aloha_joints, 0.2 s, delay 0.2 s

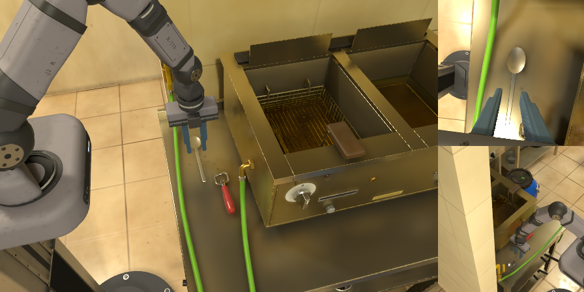R joints -29 42 112 0 26 120, 405 191 56, 1 0 -100, 100 -2 1, 33. Torso joints 930. Camera 337 -435 774, 14 64 -75, 97 -23 -2
[-0.505, 0.726, 1.949, -0.001, 0.456, 2.093, 0.26, 0.930]

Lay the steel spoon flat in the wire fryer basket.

[-0.506, 0.800, 1.937, 0.003, 0.389, 2.091, 0.26, 0.930]
